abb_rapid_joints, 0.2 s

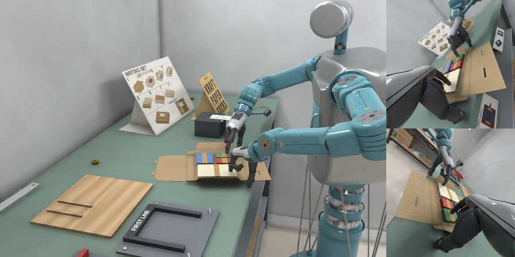R joints 72 26 -79 114 47 -52 25, 433 64 25, 9 19 -98, 41 89 22, 49, tips 15 3 125, 15 90 125, 6 44 74. L joints 74 94 -89 134 76 -22 -3, 393 278 24, 15 -14 -98, -71 67 -21, 49, tips 16 -3 124, 15 -91 125, 6 -44 74. Torso joints 255. Base. Camera 336 1349 583, 18 -92 -35, -98 -19 -1
T_ROB_R: MoveAbsJ [71.9,25.6,-79.3,114.4,47.3,-52.0,24.7], vmax, fine, tool0;
T_ROB_R: g_MoveTo 49.2;
T_ROB_R: Set_thumb [15.2,2.9,124.5];
T_ROB_R: Set_index [15.3,90.3,125.4];
T_ROB_R: Set_middle [6.1,43.9,74.3];
T_ROB_L: MoveAbsJ [74.3,93.9,-89.1,133.6,75.5,-22.3,-2.6], vmax, fine, tool0;
T_ROB_L: g_MoveTo 49.0;
T_ROB_L: Set_thumb [15.6,-3.2,124.5];
T_ROB_L: Set_index [15.2,-90.7,125.0];
T_ROB_L: Set_middle [6.2,-43.7,74.1];
Set_torso [255.4];
Set_base [0.0,0.0,0.0];

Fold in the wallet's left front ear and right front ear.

T_ROB_R: MoveAbsJ [71.4,22.1,-79.5,113.0,44.9,-53.9,26.8], vmax, fine, tool0;
T_ROB_R: Set_thumb [15.4,2.9,124.6];
T_ROB_R: Set_index [15.3,90.3,125.5];
T_ROB_R: Set_middle [6.1,43.9,74.4];
T_ROB_L: MoveAbsJ [74.4,91.2,-89.0,135.4,65.3,-24.0,8.8], vmax, fine, tool0;
T_ROB_L: g_MoveTo 48.9;
T_ROB_L: Set_thumb [15.4,-3.0,124.5];
T_ROB_L: Set_index [15.3,-90.7,125.0];
T_ROB_L: Set_middle [6.2,-43.7,74.2];
Set_base [0.0,0.2,0.0];
